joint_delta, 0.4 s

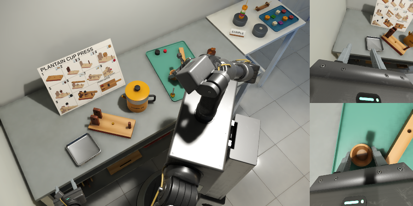R joints 131 145 -147 113 -34 -37 -109, 236 -594 35, 47 -25 -85, -47 -88 0, 57. L joints 17 62 -29 121 -34 -13 -115, 512 269 233, 62 -61 -50, -71 -71 -1, 54. Torso joints 888. Base. Camera 119 506 1435, 10 -52 -85, -96 -27 5

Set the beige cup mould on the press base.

R460461513536492497565490 L501500500501499500501500 B500500500
